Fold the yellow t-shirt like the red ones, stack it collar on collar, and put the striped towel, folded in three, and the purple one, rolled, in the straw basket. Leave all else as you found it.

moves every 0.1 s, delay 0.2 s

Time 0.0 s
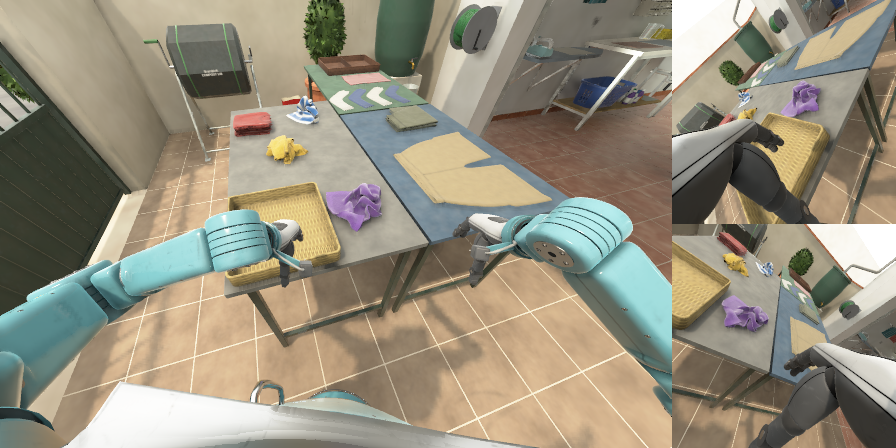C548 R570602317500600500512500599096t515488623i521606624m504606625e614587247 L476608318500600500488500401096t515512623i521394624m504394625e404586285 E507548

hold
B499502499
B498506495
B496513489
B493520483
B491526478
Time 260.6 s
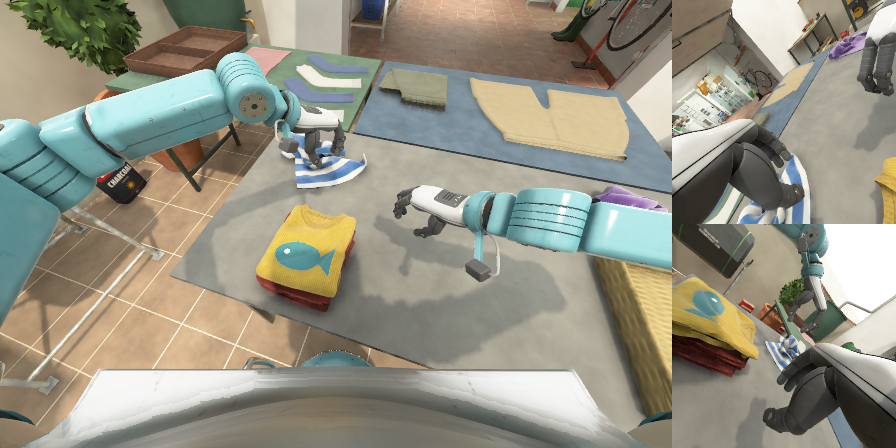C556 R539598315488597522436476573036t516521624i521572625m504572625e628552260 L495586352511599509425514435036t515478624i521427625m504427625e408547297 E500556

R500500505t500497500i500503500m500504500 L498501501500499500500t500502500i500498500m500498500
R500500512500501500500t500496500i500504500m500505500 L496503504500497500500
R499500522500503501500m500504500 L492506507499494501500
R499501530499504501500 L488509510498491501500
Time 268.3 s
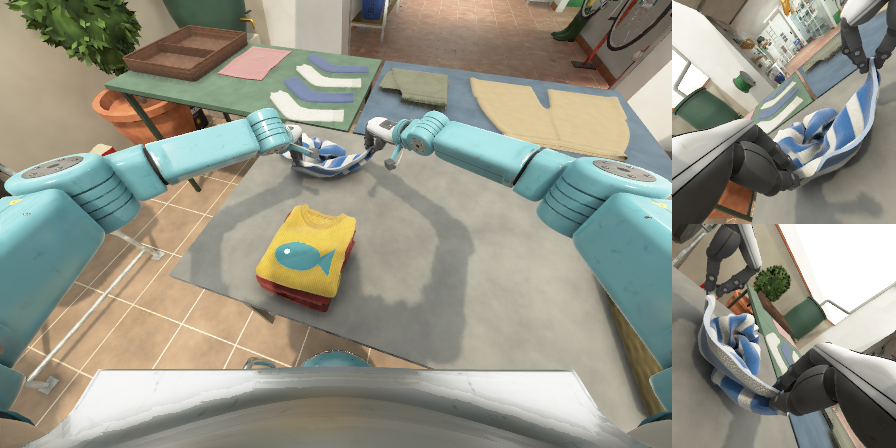C556 R526607389489592538445463575000t515538626i522554627m504551626e587559297 L473608378501598519496519402000t516465625i521450626m506451624e416558298 E500556

R504469492501509506500e513499494 L498469505509502500500
R503468493501509506500e512497494 L498469505509502499500
R503468493502508506500 L498468505510501499500
R504467493502507505500 L498467505510501499500
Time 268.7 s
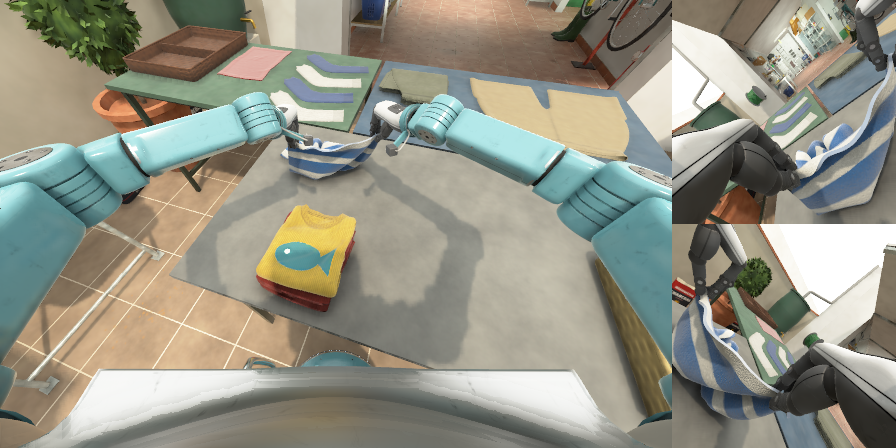C556 R528594386487591540459458581000t515538626i522554627m504551626e593559294 L472594381502595532494532405000t516464625i521450626m506451624e411555297 E500556

R503467494504506505500 L499465503510501499500
R503464496506506504500 L499464501510501499500e492489499
R502463497507505503500 L500464500510501499500
R502462498508504502500 L501463499509502499500
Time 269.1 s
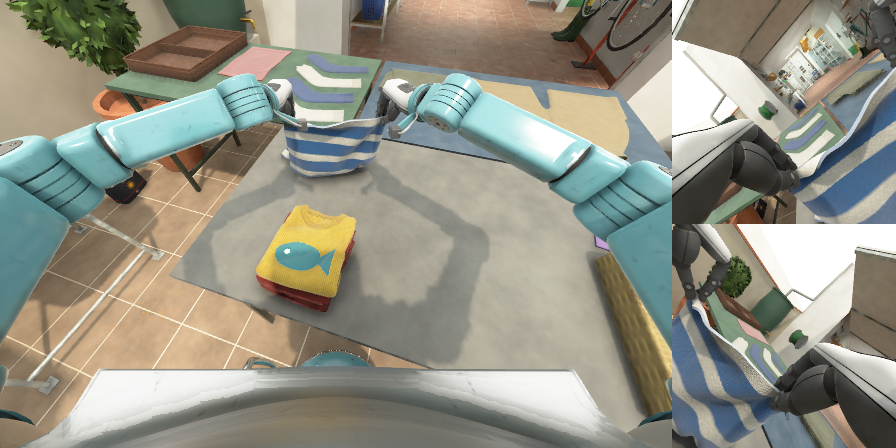C556 R530580384485587546471452583000t514538626i522554627m504551626e597558292 L471580383504589545493545411000t516464625i521449626m506451625e408552296 E500556

R503462499509504502500 L501462498509501499500
R503462499509504502500e503491500 L501461498510501499500
R502462498509504502500e502490501 L501462498510501499500
R502462498509504502500 L501462498510501499500
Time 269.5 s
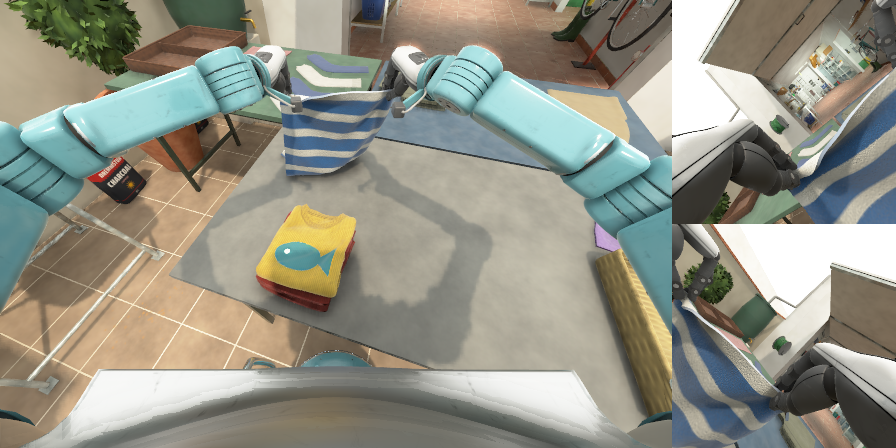C556 R531563383485581557478441578000t514538626i522554627m504551626e599556292 L471563383506582557492557418000t516464625i521449626m506451625e405547296 E500556

R502462498509504502500 L501462498510501499500e496489499
R502462499509504502500 L501463499510501499500e498488500
R501464499508503502500 L501465499510501499500
R502468499507503502500 L501468499508501499500
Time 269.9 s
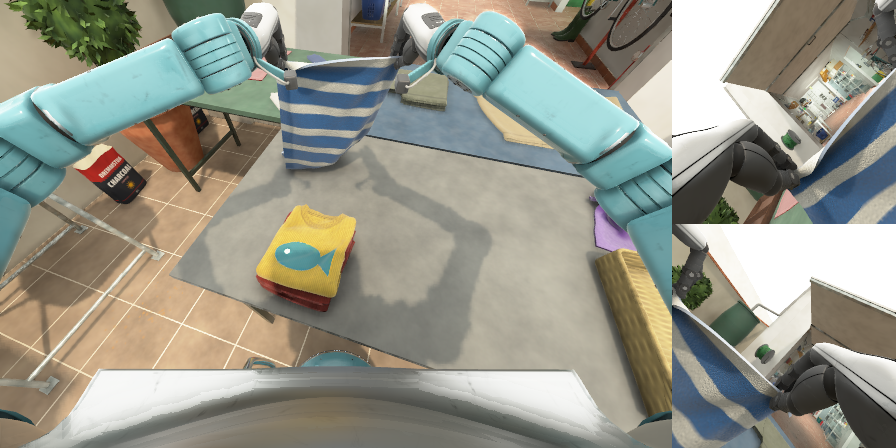C556 R532547383486572568484431571000t514538626i522554627m504551626e600552292 L472547383508573568492569428000t516464625i521449626m506451625e404543295 E500556

R502477499506502502500 L501476499506501500500
R501485499504502501500 L501485499504501500500
R500493500 L500493500
R500497500501500500500t506543477 L499498500501500500500
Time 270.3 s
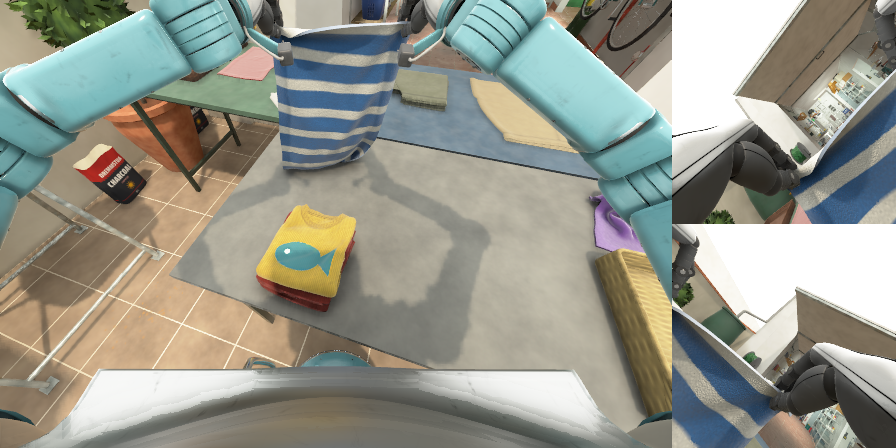C556 R533535383487565575489424564000t514538626i522554627m504551626e599550293 L472535382510565575492576435000t516464625i521449626m506451625e403540295 E500556

hold
hold
L500500500
hold
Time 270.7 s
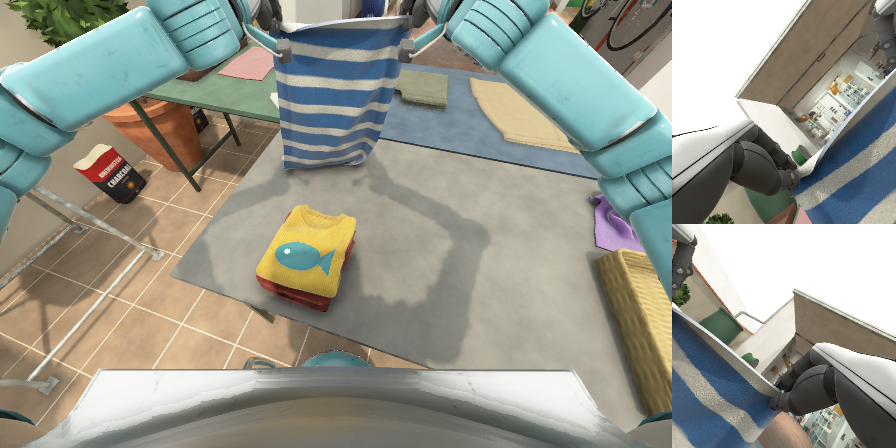C556 R533533383488564576489423563000t514538626i522554627m504551626e598549294 L472533382510564576491577436000t516464625i521449626m506451625e403540295 E500556

hold
hold
hold
hold
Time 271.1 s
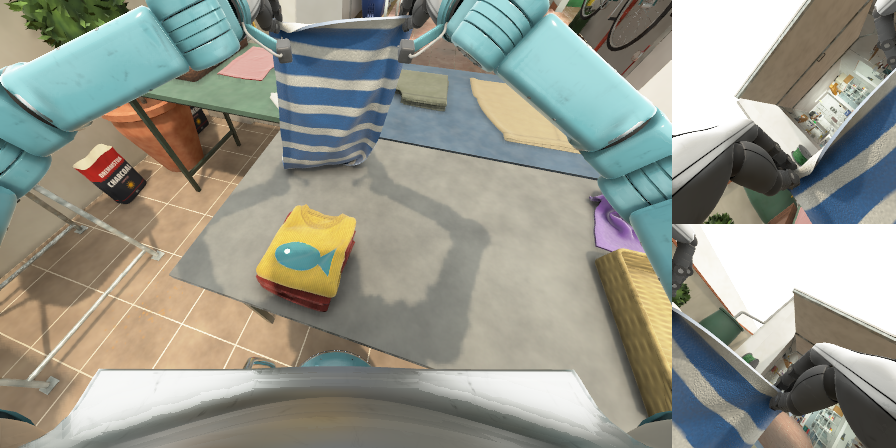C556 R533533383488564576489423563000t514538626i522554627m504551626e599549293 L472533382510564576491577436000t516464625i521449626m506451625e403540295 E500556

hold
hold
hold
hold
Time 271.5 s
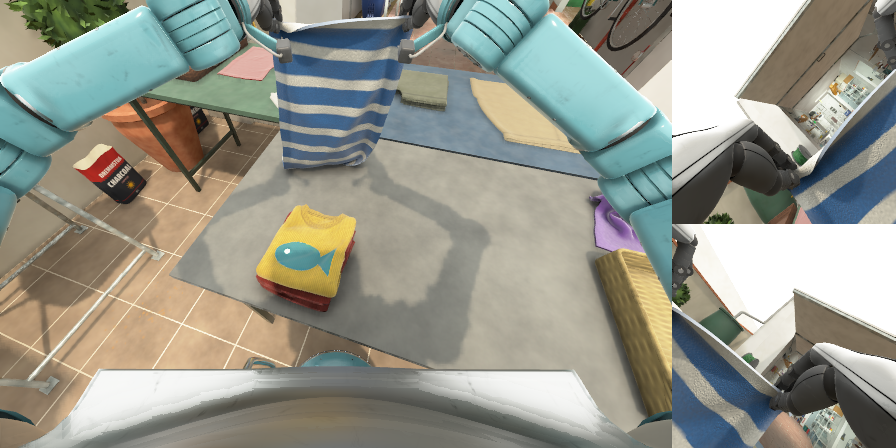C556 R533533383488564576489423563000t514538626i522554627m504551626e599549293 L472533382510564576491577436000t516464625i521449626m506451625e403540295 E500556

hold
hold
hold
hold
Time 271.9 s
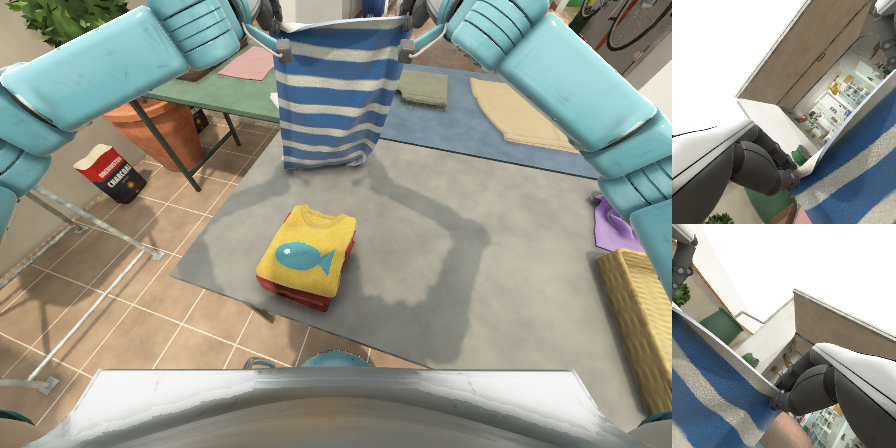C556 R533533383488564576489423563000t514538626i522554627m504551626e599549293 L472533382510564576491577436000t516464625i521449626m506451625e403540295 E500556

hold
hold
hold
hold
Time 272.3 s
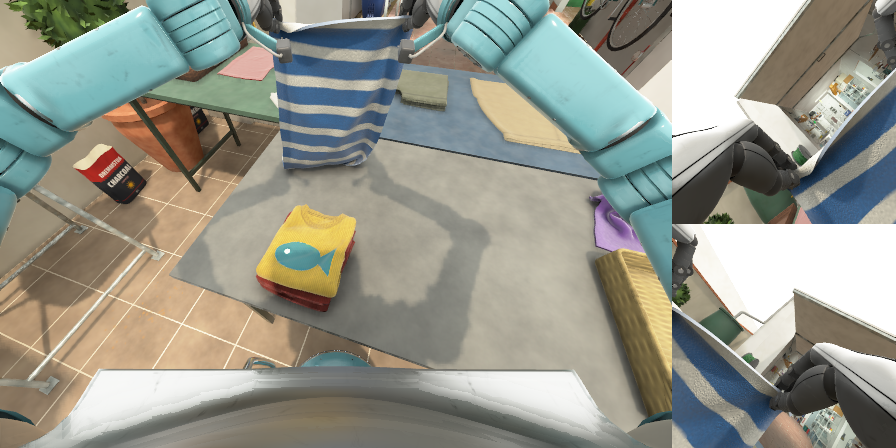C556 R533533383488564576489423563000t514538626i522554627m504551626e599549293 L472534382510564576491577436000t516464625i521449626m506451625e403540295 E500556

hold
hold
hold
hold
hold
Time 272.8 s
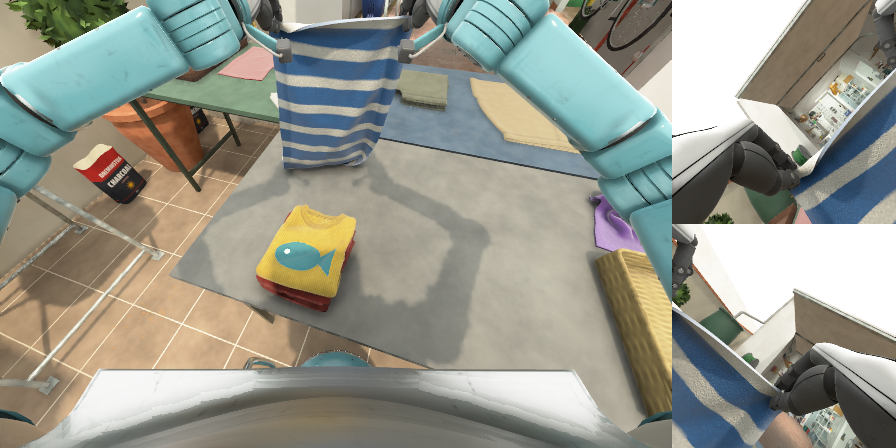C556 R533533383488564576489423563000t514538626i522554627m504551626e599549293 L472534382510564576491577436000t516464625i521449626m506451625e403540295 E500556

R500496500 L500495500501500500500
R501490499501500501500 L501490500502500500500
R501480499503500501500 L502480499503500499500
R502472499505500501500e501487501 L502472499505500499500e502487501
R502464499506500501500 L502464498506500499500
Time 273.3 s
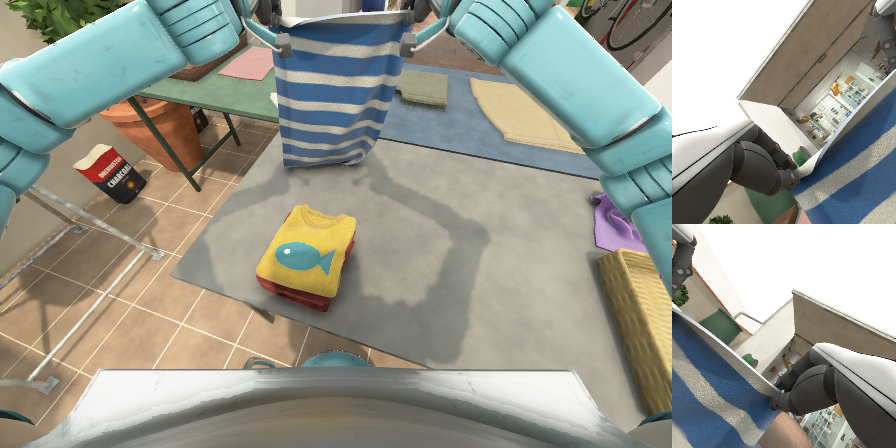C556 R533531383487563576490423562000t514538626i522554627m504551626e598549294 L473531382510563577492578438000t516464625i521449626m506451625e403539295 E500556

R503460498507500501500 L502461498507500499500
R503459498507500501500 L503459498507500499500
R503460499507500501500 L503459499507500499500
R503463499507500501500 L502462499507500499500e505484501
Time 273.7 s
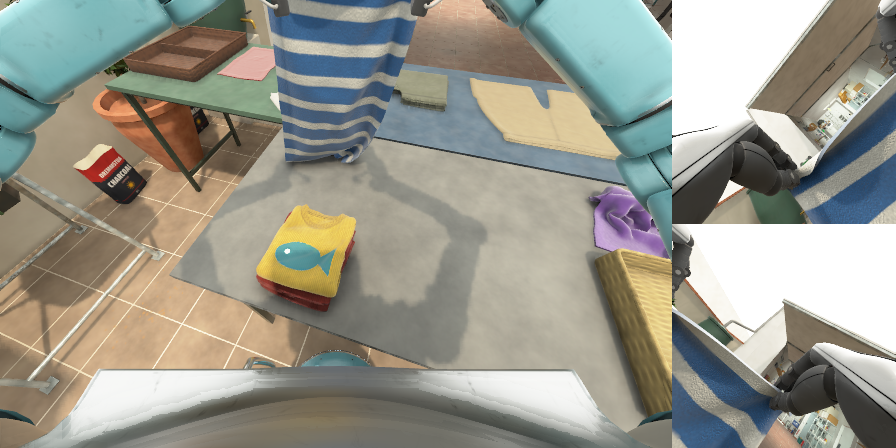C556 R534515382486556582491417555000t514539626i522554627m504551626e598543295 L474515382511556582493583445000t516464625i521449626m506451625e405534296 E500556

R502467498506500501500 L502469499506500500500
R501477499504500501500e499488501 L501477499504500500500
R501486500 L501485499503500499500
R501493500502500500500
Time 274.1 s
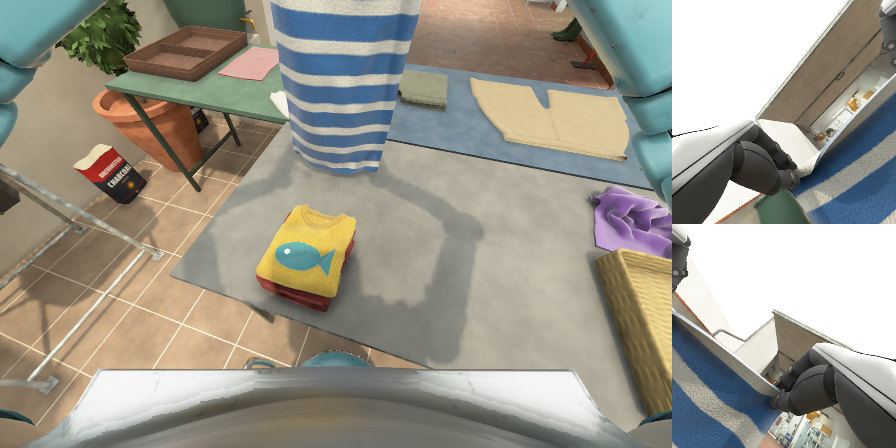C556 R535500382486548586492412548000t514539626i522554627m504551626e597538296 L475500382511548587494588452000t516464625i521449626m506451625e407527297 E500556

R501498500501500500500 L501498500
Li496528485
hold
R500500500
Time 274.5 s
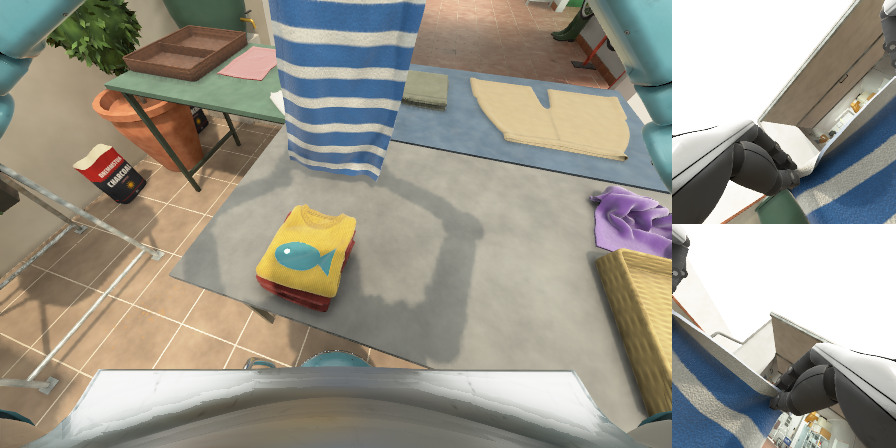C556 R535497382485547587492412546000t514539626i522554627m504551626e597535295 L475497382512546588494589454000t516464625i521449626m506451625e408526297 E500556

hold
hold
B499497497
B497488488
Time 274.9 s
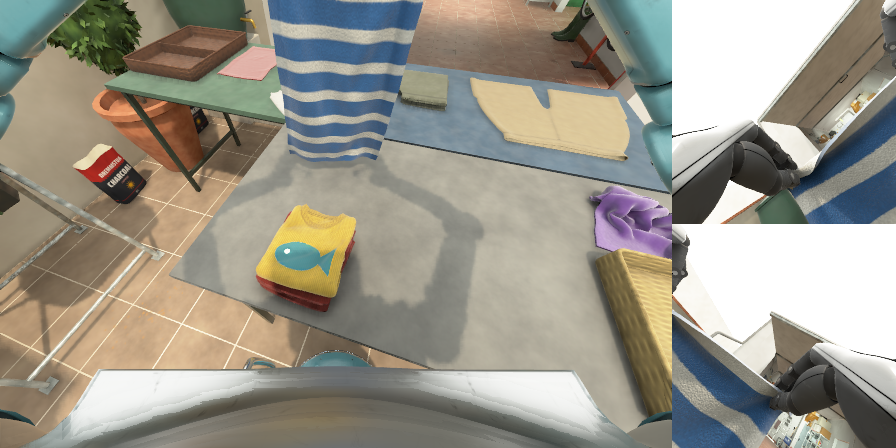C556 R535497382485547587492412546000t514539626i522554627m504551626e597535295 L475497382512546588494589454000t516464625i522449626m506451625e408526297 E500556

B494474476
L505499499500500501500 B490460464
B487451454
B485446449
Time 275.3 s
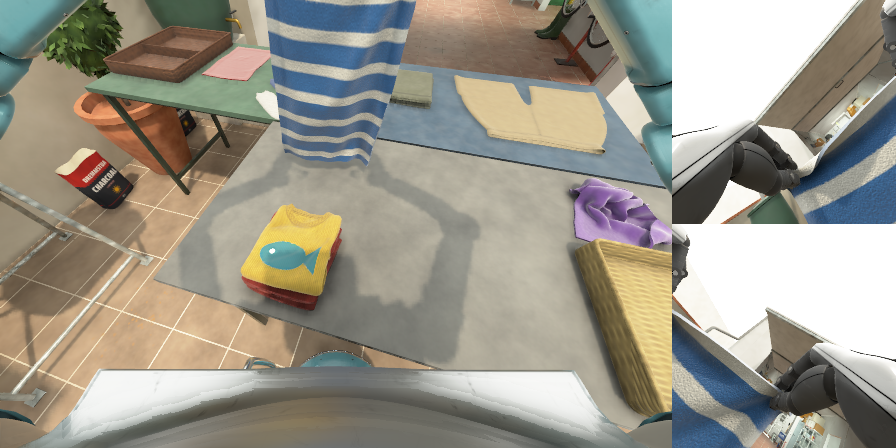C556 R535497382486547587492412546000t514539626i522554627m504551626e594535297 L475497382512546588495589454000t516464625i522449626m506451625e405526296 E500556

B485445448
B486449452
B488456458
B491467468
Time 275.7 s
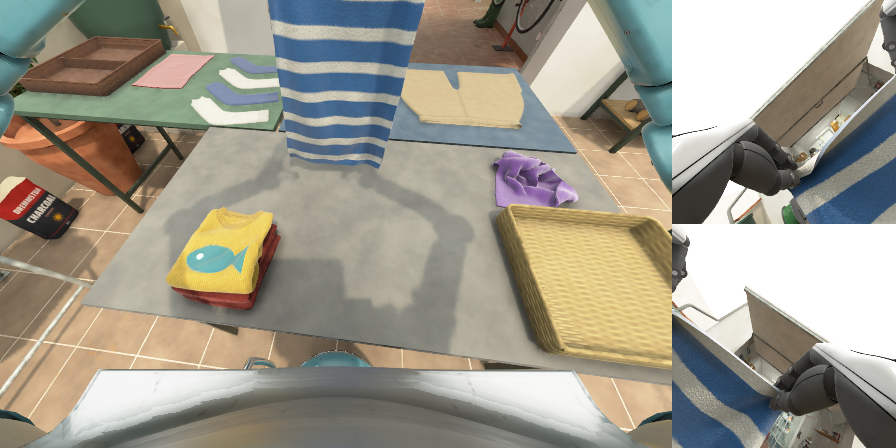C556 R535497382485547587492412546000t514539626i522554627m504551626e592535298 L475497382511547588494588454000t516464625i522449626m506451625e403526296 E500556

B495480481
hold
hold
hold
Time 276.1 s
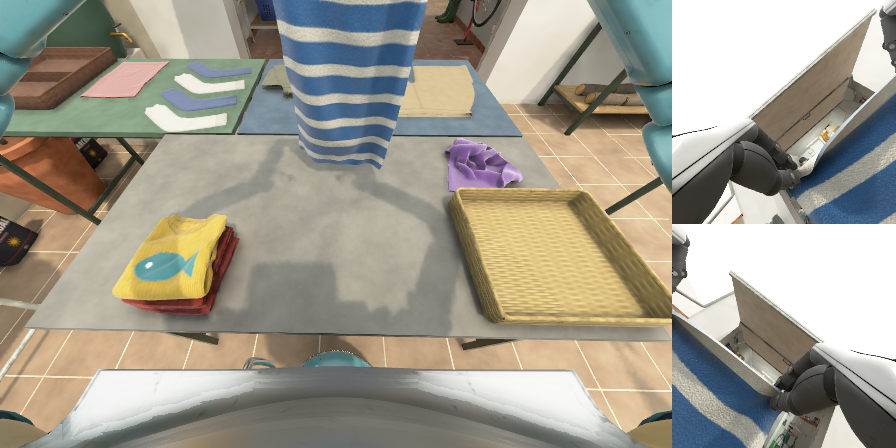C556 R535497382485547587493412546000t514539626i522554627m504552626e596535296 L475497382511547588494588454000t516464625i522449626m506451625e406526297 E500556

hold
hold
hold
hold
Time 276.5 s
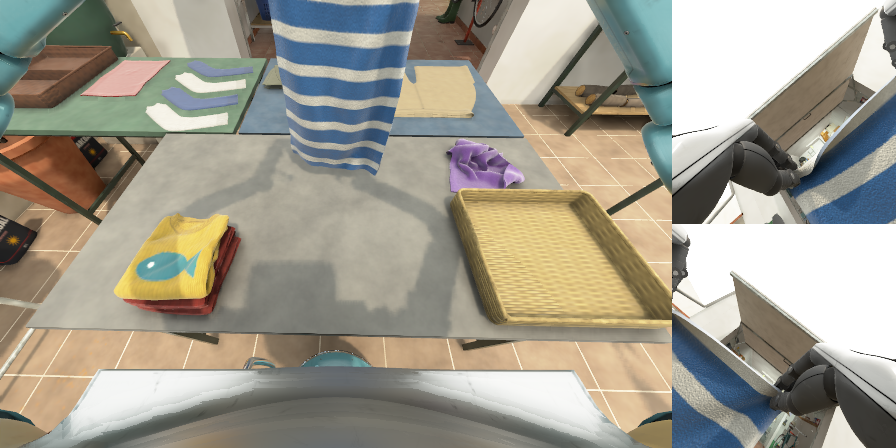C556 R535497382485547587492412546000t514539626i522554627m504552626e597535296 L475497382511547588494588454000t516464625i522449626m506451625e408526297 E500556

hold
hold
hold
hold
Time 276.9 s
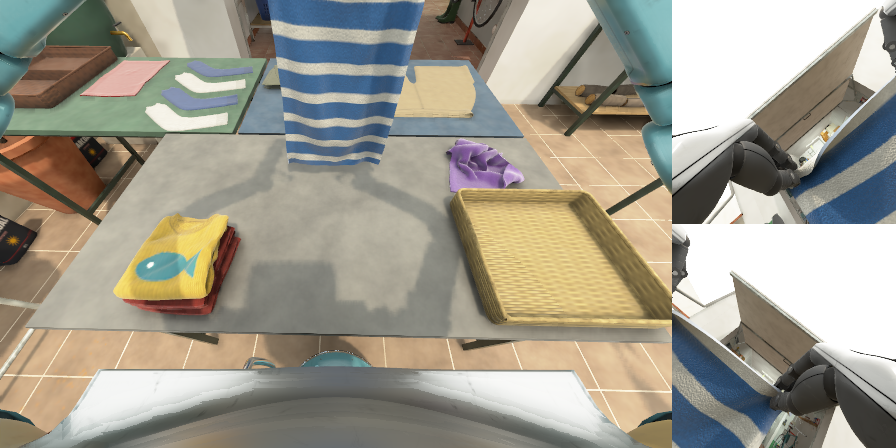C556 R535497382485547587492412546000t514539626i522554627m504552626e597535295 L475497382511547588494588454000t516464625i522449626m506451625e408526297 E500556

hold
hold
hold
hold
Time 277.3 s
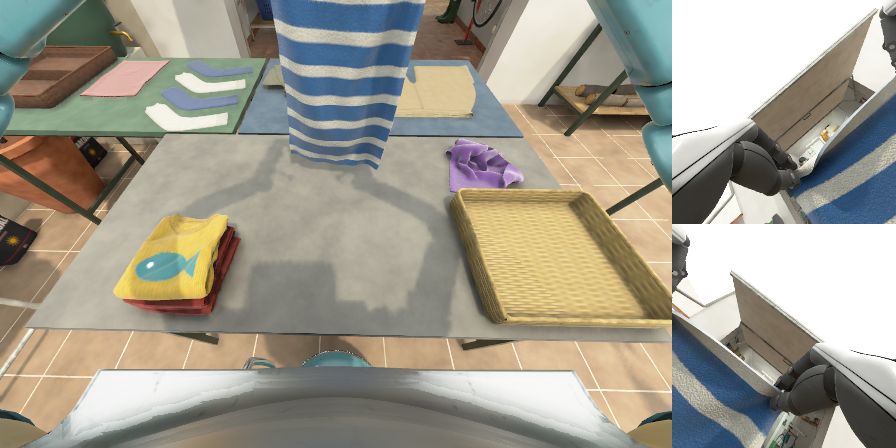C556 R535497382485547587492412546000t514539626i522554627m504552626e597535295 L475497382511547588494588454000t516464625i522449626m506451625e408526297 E500556

hold
hold
hold
hold
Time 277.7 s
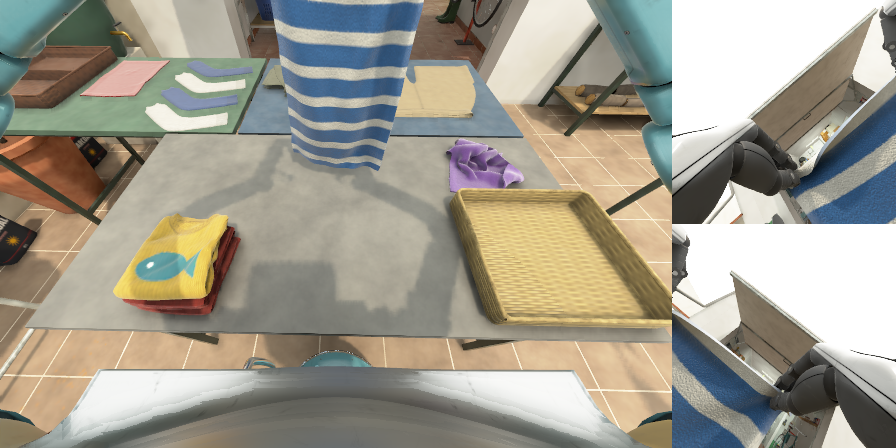C556 R535497382485547587492412546000t514539626i522554627m504552626e597535295 L475497382511547588494588454000t516464625i522449626m506451625e408526297 E500556

hold
hold
hold
hold
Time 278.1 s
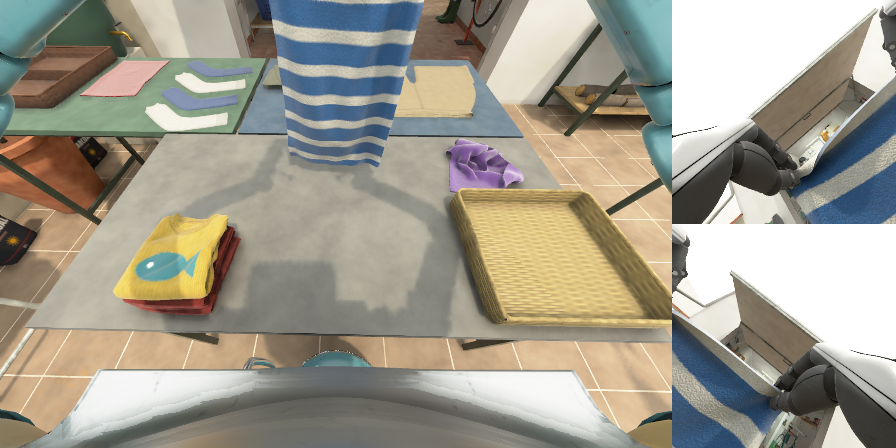C556 R535497382485547587492412546000t514539626i522554627m504552626e597535295 L475497382511547588494588454000t516464625i522449626m506451625e408526297 E500556

hold
hold
hold
hold
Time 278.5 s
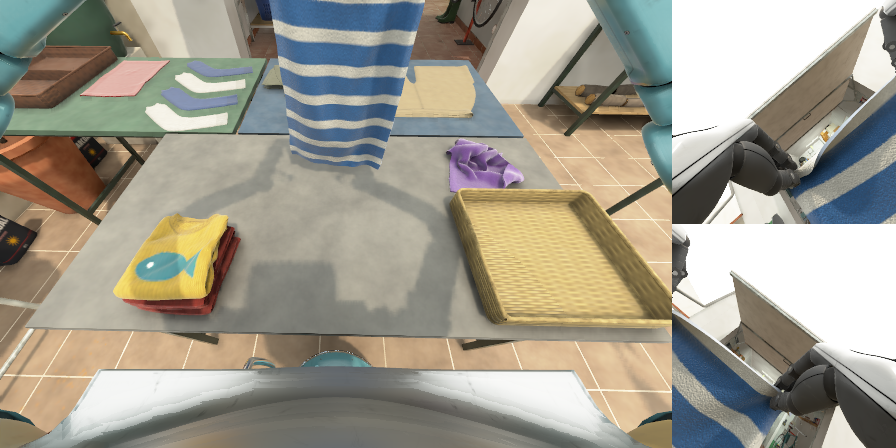C556 R535497382485547587492412546000t514539626i522554627m504552626e597535295 L475497382511547588494588454000t516464625i522449626m506451625e408526297 E500556

hold
hold
hold
hold
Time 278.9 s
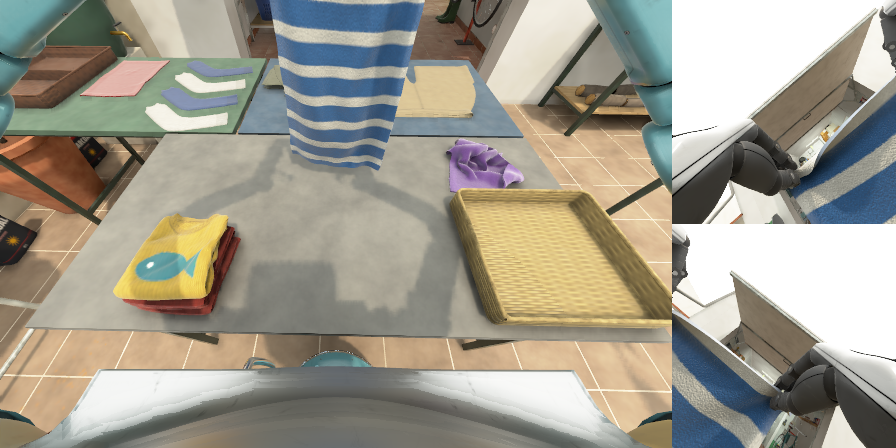C556 R535497382485547587492412546000t514539626i522554627m504552626e597535295 L475497382511547588494588454000t516464625i522449626m506451625e408526297 E500556

hold
hold
hold
hold
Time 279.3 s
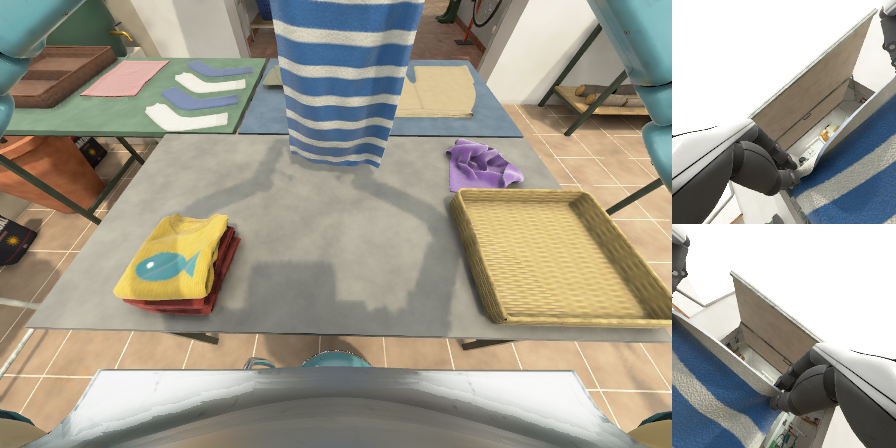C556 R535497382485547587492412546000t514539626i522554627m504552626e597535295 L475497382511547588494588454000t516464625i522449626m506451625e408526297 E500556

hold
hold
hold
hold
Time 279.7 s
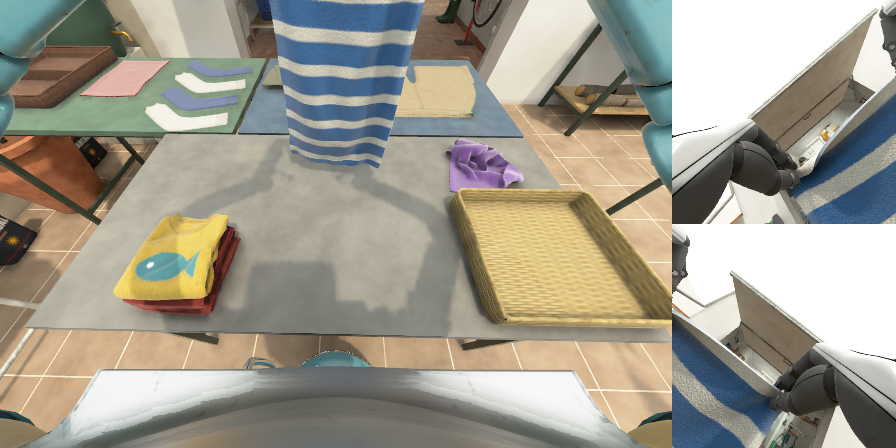C556 R535497382485547587492412546000t514539626i522554627m504552626e597535295 L475497382511547588494588454000t516464625i522449626m506451625e408526297 E500556

hold
hold
hold
hold
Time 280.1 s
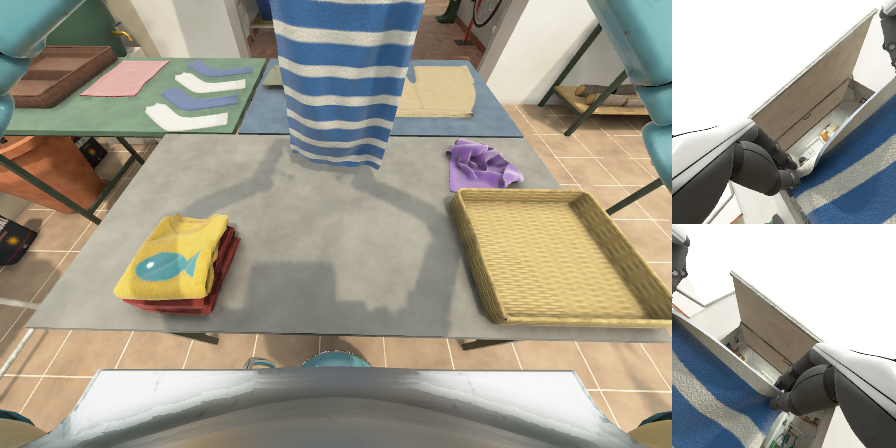C556 R535497382485547587492412546000t514539626i522554627m504552626e597535295 L475497382511547588494588454000t516464625i522449626m506451625e408526297 E500556

hold
hold
hold
hold
hold
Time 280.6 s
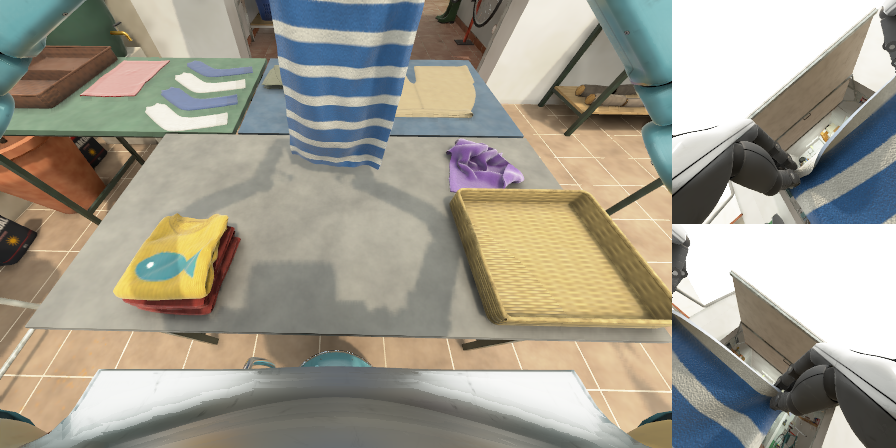C556 R535497382485547587492412546000t514539626i522554627m504552626e597535295 L475497382511547588494588454000t516464625i522449626m506451625e408526297 E500556

hold
R500503496499500500500 L500503496499500500500
R500507490498500500500 L500507490498501500500
R501512482497500500500 L499512482497501501500
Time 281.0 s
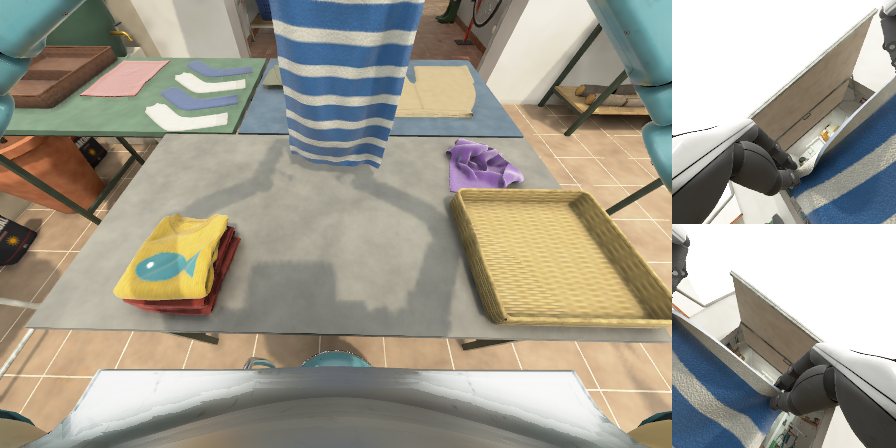C556 R535497382485547587492412546000t514539626i522554627m504552626e597535295 L475497381511547588494588454000t516464625i522449626m506451625e408526297 E500556

R500516475496500499500 L498516476496501501500
R500520472494500499500 L499520473494502501500
R500522473492500499500 L499523473492502501500
R501525474491499498500 L500524474491502502500e489500493
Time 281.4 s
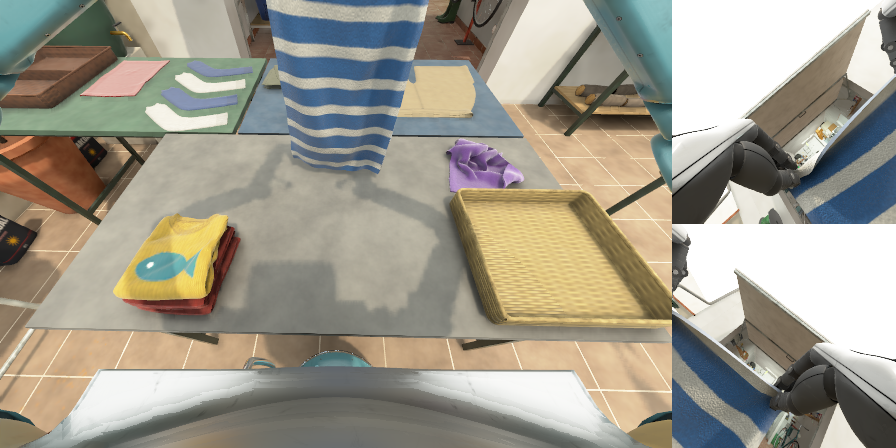C556 R535503373486551585492414551000t514539626i522554627m504552626e600537293 L475503373512551585492586450000t516464625i522449626m506451625e404528295 E500556

R501525475490498498500 L500525475490502502500e490498493
R500526476489498498500 L500526475489501502500
R500526476489499498500e511499492 L500526476489501502500
R500526476489499498500 L500526477488502502500
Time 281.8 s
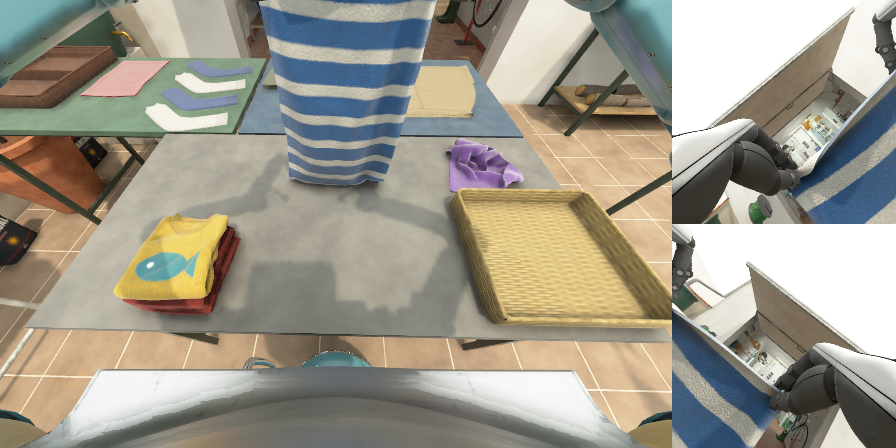C556 R535514362486562577489422561000t514539626i522554627m504551626e606540290 L475514362514562577489578439000t516464625i522449626m506451625e399529292 E500556

R500525476488498498500 L500526476488502502500
R500526476487498497500 L500526475488502503500
R500526476487498497500 L500526476488502503500
R500525476488498497500 L500525476488502503500
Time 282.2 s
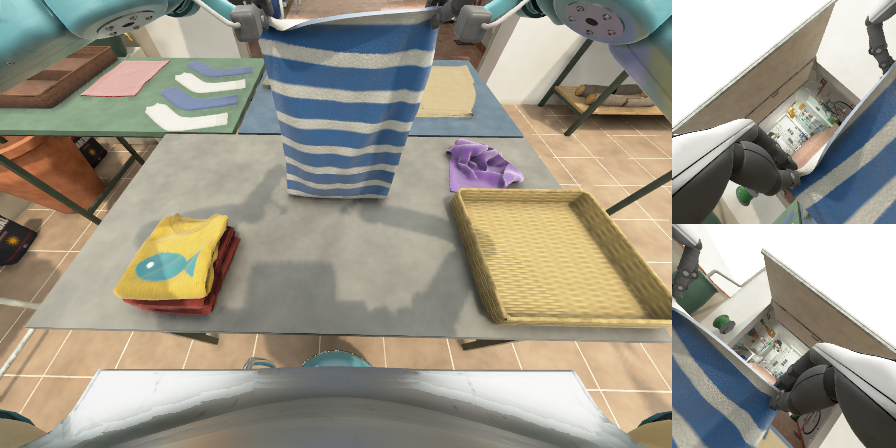C556 R535526351486574565485433573000t514539626i522554627m504551626e609540287 L475526351513574566485567427000t516464625i522449626m506451625e396530290 E500556

R500525476488498497500 L500525476488502503500e497499497
R500525476488498497500 L500526476487502503500e497498497
R500526476487498497500 L500526476487502503500e498499498
R500526476487498497500 L501526476487502503500
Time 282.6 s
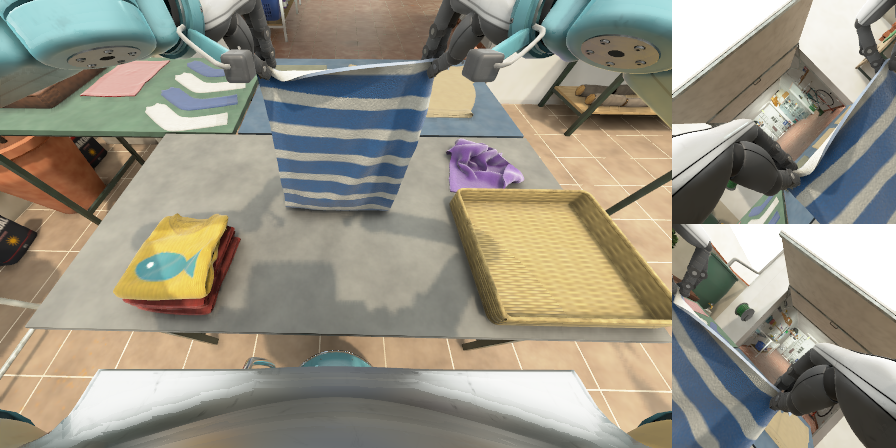C556 R535537340488585551480447583000t514538626i522554627m504551626e612541285 L475537340512585551480553417000t516464625i522449626m506451625e394531289 E500556

R500526477487498497500 L501525477488502503500
R500525477487498497500 L500525477487501503500
R500525477486499496500e500499500 L500526477486501504500t504458478
R499525477485499496500e499499501 L501526477485502505500
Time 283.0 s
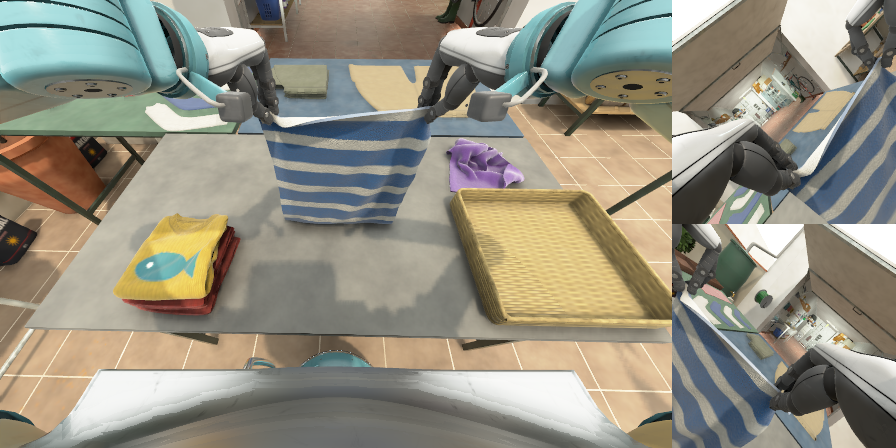C556 R535548330491593534475464590000t514538626i522554627m504551626e613542283 L475548329509593535476536410000t516464625i522449626m506451625e393531288 E500556

R499525478485498496500 L501525478485502505500
R499526478485498495500 L500525478485502504500m499511494
R499526478485498495500 L500526478485502504500
R499526478484498495500 L500526478484502505500
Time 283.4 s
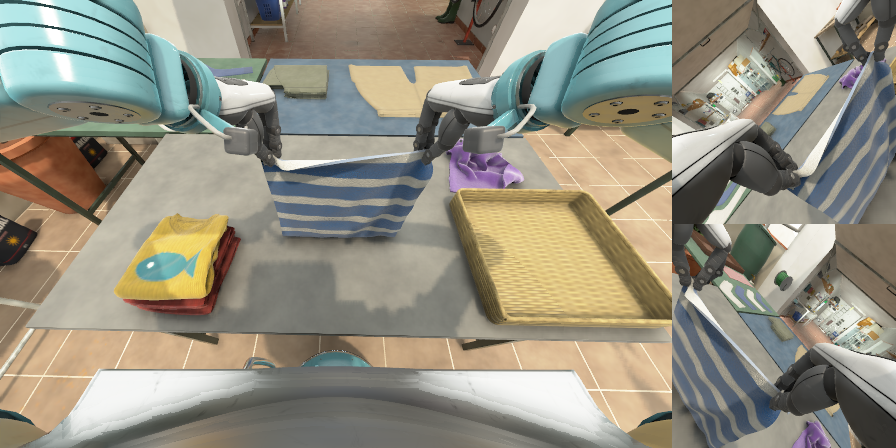C556 R535560319496599514472485595000t514538626i522554627m504551626e613542284 L475560319503599514472515405000t516464625i522449626m506451625e394533290 E500556

R500526479484498495500 L501526478484502505500t504457477m499511493
R500526480485499496500 L501526480485501505500
R500526480485500496500 L500526481485500505500
R500525481485500495500 L500526482486500504500i495528485
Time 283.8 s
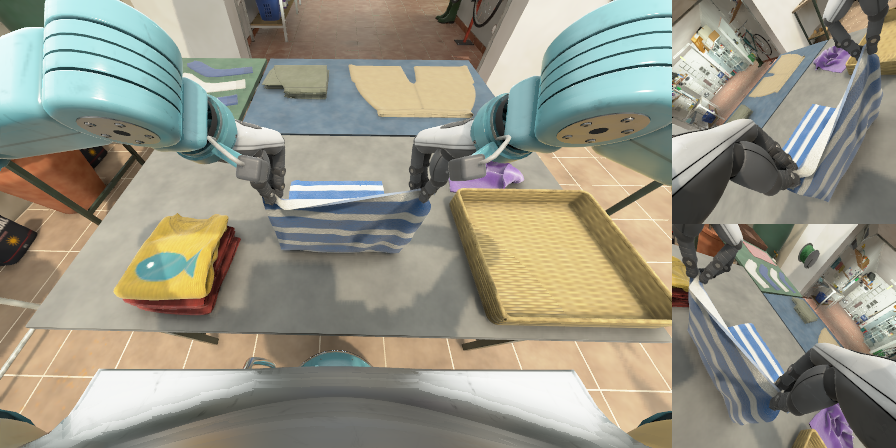C556 R535571309503600491469509595000t514538626i522554627m504551626e611545285 L475571309497600491470491405000t516464625i522450626m505452624e396536291 E500556

R500524484486500495500 L500524483487500504500
R499518488490500497500e497503502 L500518487489500503500i495528484
R500512492494500498500e500498501 L500512492493500502500t505456477e503502501
R501506496497500499500e501497500
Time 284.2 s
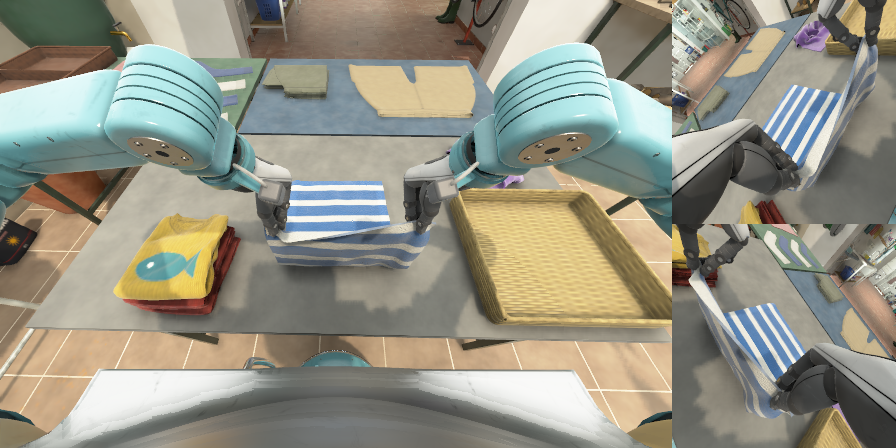C556 R535582300509595470470531590000t514539626i522554627m504551626e608549287 L475582300491595470471469409000t516464625i522450626m503453624e400542293 E500556

L500501499499501501500
hold
hold
hold
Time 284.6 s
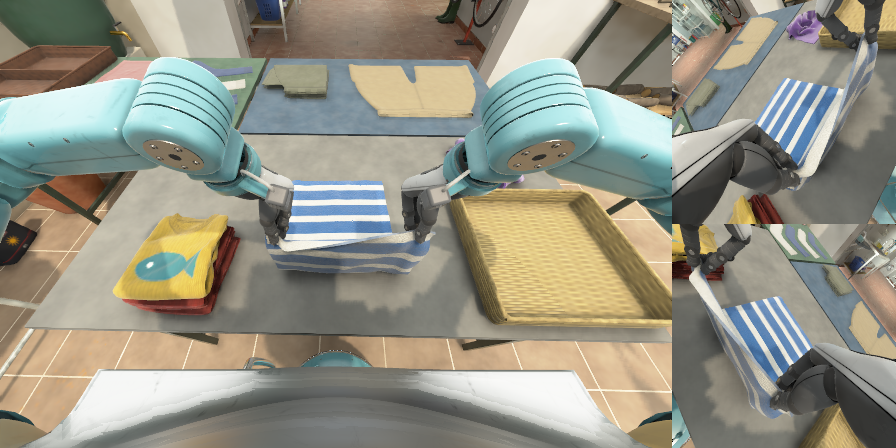C556 R535583299510594467471534589000t514539626i522554627m504551626e608549287 L475583298489594467471465411000t516463625i522449626m503453624e400542293 E500556

hold
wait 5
R500504499499500499500 L499504499500500500500
R499509496498500499500 L498510496498500500500
R498516492496500499500 L496517492496500501500
